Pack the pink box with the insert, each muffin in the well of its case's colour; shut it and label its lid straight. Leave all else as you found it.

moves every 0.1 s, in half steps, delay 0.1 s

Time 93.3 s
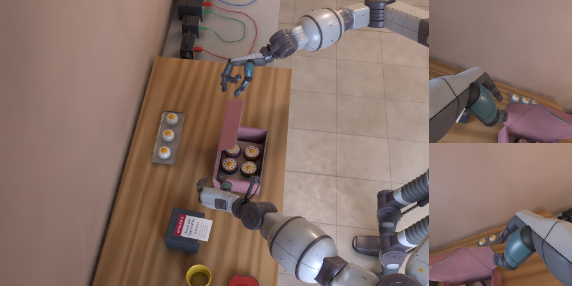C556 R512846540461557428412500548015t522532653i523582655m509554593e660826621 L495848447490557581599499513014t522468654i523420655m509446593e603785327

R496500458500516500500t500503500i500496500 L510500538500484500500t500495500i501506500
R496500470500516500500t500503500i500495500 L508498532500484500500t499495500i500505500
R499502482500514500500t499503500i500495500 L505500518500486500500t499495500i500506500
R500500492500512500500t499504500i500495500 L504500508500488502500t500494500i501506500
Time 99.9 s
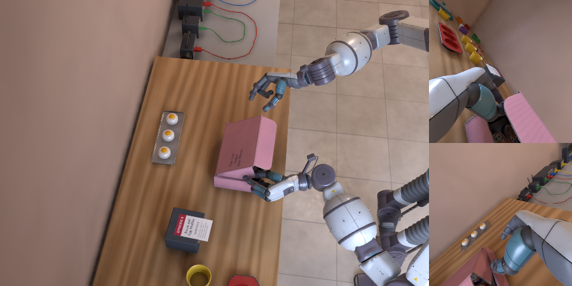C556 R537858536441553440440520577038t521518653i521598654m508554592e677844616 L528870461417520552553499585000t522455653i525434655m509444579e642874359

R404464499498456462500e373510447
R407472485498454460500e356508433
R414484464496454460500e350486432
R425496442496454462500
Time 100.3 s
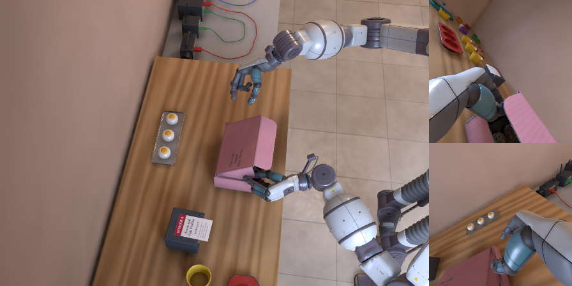C556 R518851534482564425426541553038t521518653i521598654m508554592e646843603 L528870461417520552553499585000t522455653i525434655m509444579e642874359

R434510419498456464500
R443522405500458466500
R444530395500460466500
R450532394498462466500e376450392
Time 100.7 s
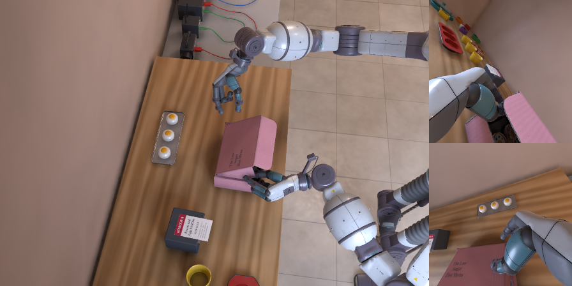C556 R508854517522562424426561528038t521518653i521598654m508554592e618836585 L528870461417520552553499585000t522455653i525434655m509444579e642874359

R455534400498464470500e390446390
R470538419501474478500e423462408
R491548440501486488500
R508552462
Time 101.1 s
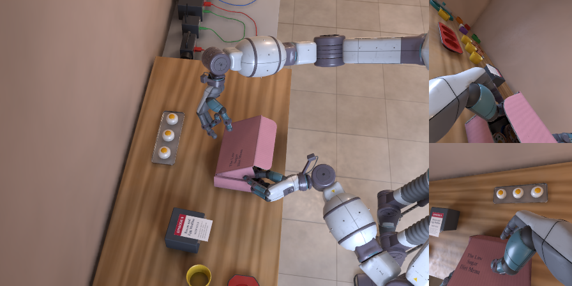C556 R501859500548555431434574512038t521518653i521598654m508554592e603829569 L527870461417520552553499585000t522455653i525434655m509444579e642874359

R517548477
R515532485
R512522491
R508512496
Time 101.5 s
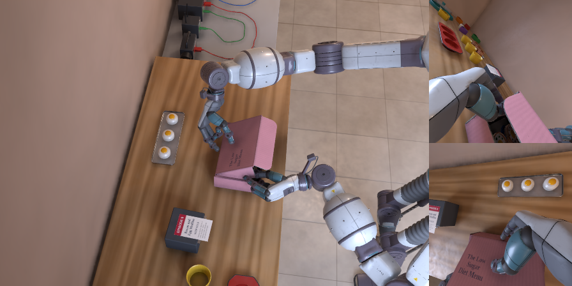C556 R504868494550554433435575512038t521518653i521598654m508554592e604833565 L528870461417520553554499584000t522455653i525434655m509444579e642874359

hold
hold
hold
Lt499494498i501508497
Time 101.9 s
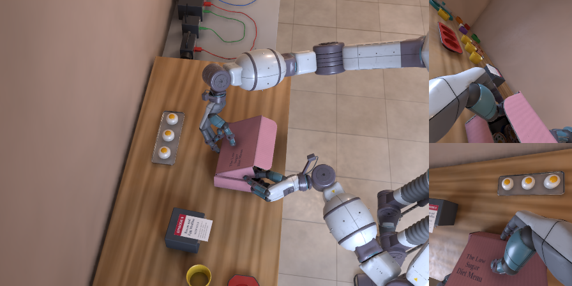C556 R505869494550554433435575512038t521518653i521598654m508554592e604834566 L528871461418520553554499584000t522456653i525433655m509444579e642874359

Lt500498499i501503499
Lt500501500i500499500
hold
Lt500501500i500499500
Lt500501500i500499500
Lt500503500i500497500
Lt500506500i499491499m500501504
Lt500509500i498486499m500500507
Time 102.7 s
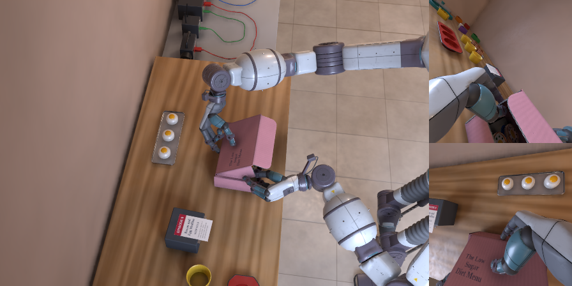C556 R505869494550554433435575512038t521518653i521598654m508554592e605834566 L527871461418521553554499584000t522458653i525431655m509444579e642874359

Li498490500
Lt500503500m500500503
Rt500500501 Lt500499500m500502506
L502500500
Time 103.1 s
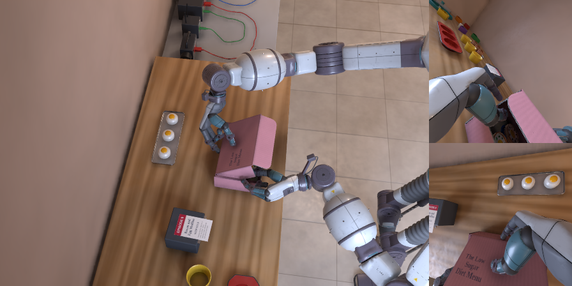C556 R505869494550554432435575512038t521518653i521598654m508554592e604834565 L527871461418521553554499584013t522466653i523419655m509445585e642874359

Ri500499501 L512500497m500500506e524512505
L528502495t499500500m500500503e551526509
L548504491m500499502e581538514
Ri500499500 L564502491498502500500e580530504
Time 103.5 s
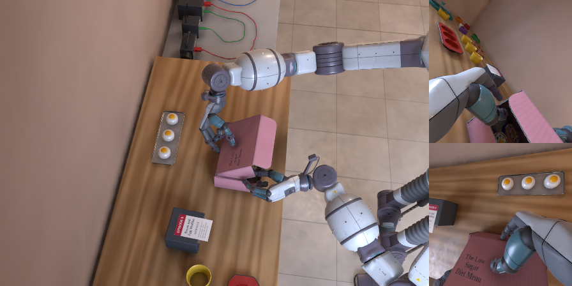C556 R505870494550554432435575512039t521517654i521598655m508554592e604834565 L531871461418521553554499584011t522464653i523419655m509446592e651878360

Rt500501499 L576492496494506494500e557508483
Ri500499499 L581480508489512487500e526490469
L579464524485516479500e497482472
L574456540478520471500e471486489
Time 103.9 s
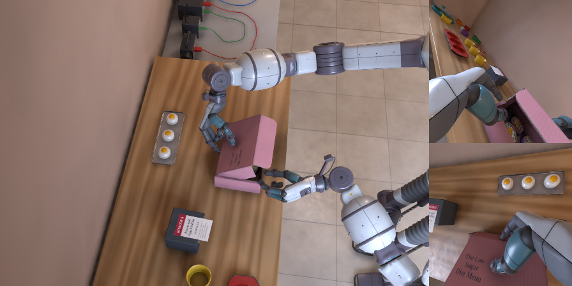C556 R505869494550554432435575512038t522518653i521598655m508554592e604834565 L544869460421526555557500582011t521464653i523419655m509446593e658878357

L555444561476520469500e441496527
L536438578474518469500e416510571
L519434589474514471500e397514606
L509440592477512473500e392508622
